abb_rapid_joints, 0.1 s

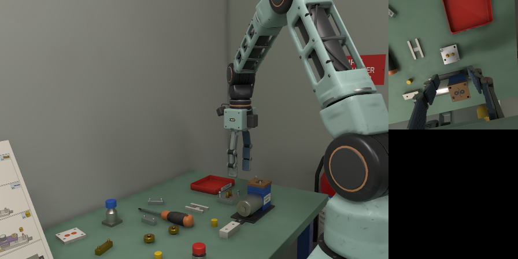R joints 27 26 -11 98 6 56 -41, 432 -290 116, 1 0 -100, 1 -100 0, 72. Torso joints 375. Base. Camera -69 605 402, 59 -79 -16, -80 -60 -2
MoveAbsJ [27.0,25.5,-11.4,98.5,6.1,56.3,-41.4], vmax, fine, tool0;
g_MoveTo 72.1;
Set_torso [375.4];
Set_base [0.0,0.0,0.0];

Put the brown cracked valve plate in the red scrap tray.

MoveAbsJ [28.4,20.4,-12.3,102.9,5.2,57.2,-43.6], vmax, fine, tool0;
Set_base [0.0,-0.2,0.0];
